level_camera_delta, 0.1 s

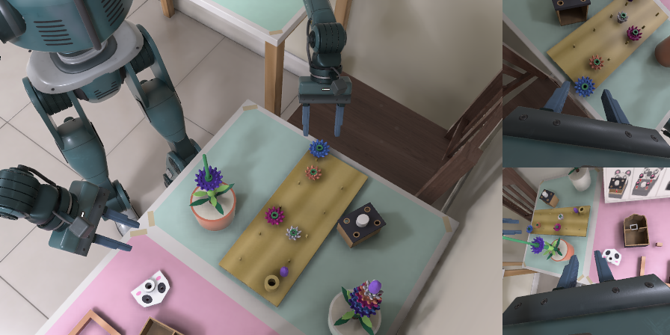R -229 816 319, 61 79 0, -27 21 -94, 30. L 143 963 627, -1 85 -53, -100 0 2, 60. Camera 1041, -2 88 48, 100 2 0

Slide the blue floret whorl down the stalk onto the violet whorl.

R500500500 L499503498
